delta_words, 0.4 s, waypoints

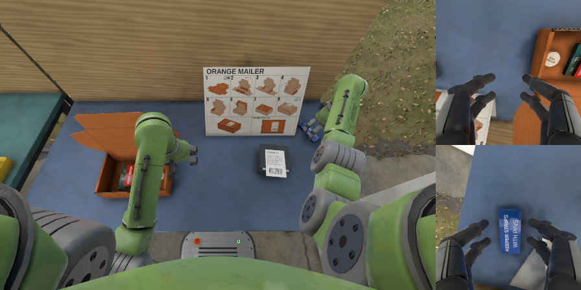R 448 693 473, 0 100 0, -91 0 -42, 66, tips 19 -41 146, 18 42 146, -18 41 146, -18 -41 146. L -124 588 280, 7 97 21, -100 8 -4, 45, tips 19 31 146, 18 -30 147, -18 -31 147, -18 30 147. Base. Head 0 60. Camera 1514, 0 87 50, 100 0 0

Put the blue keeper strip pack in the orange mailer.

R right 1 down 26 tipaway 0 close 14t500508500i500493500m500493500r500507500 L right 0i500500500m500501500r500500500 E501500
